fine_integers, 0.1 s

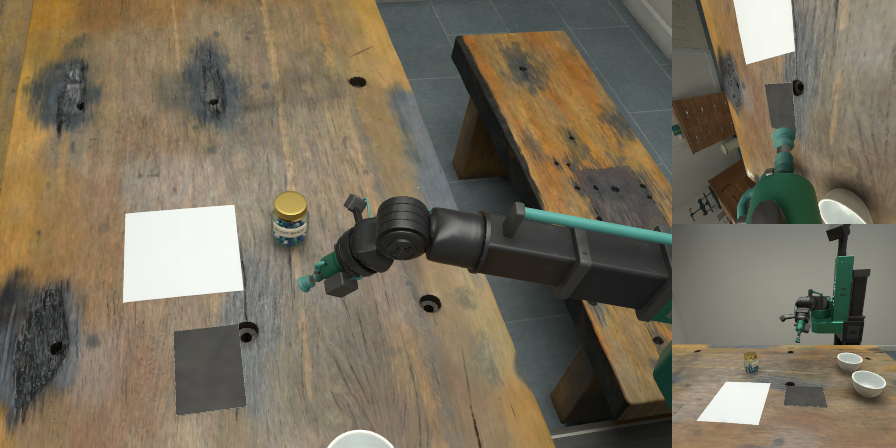R 263 766 158, 18 61 -77, 12 -79 -60, 40. Camera -321 886 977, 64 -17 -75, -18 -98 7
26267,76565,15762,-24668,-688,-2745,4000

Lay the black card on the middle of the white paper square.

25439,81337,12943,-26009,-723,-1932,4000
